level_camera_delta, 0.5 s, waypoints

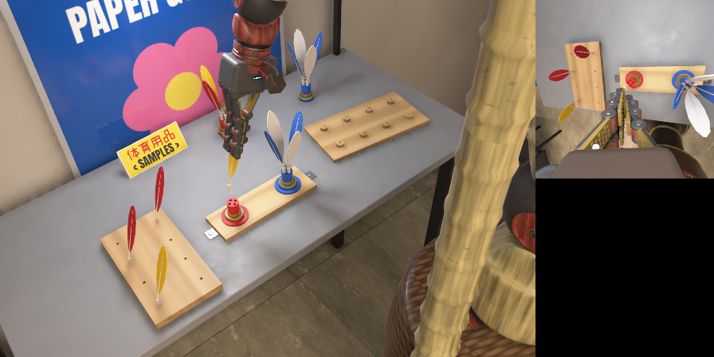R -108 678 789, -24 95 -17, 77 30 57, 0. Base. Camera 873, -5 70 72, 100 7 0

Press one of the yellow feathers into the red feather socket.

R505505506500500499500 B500500500
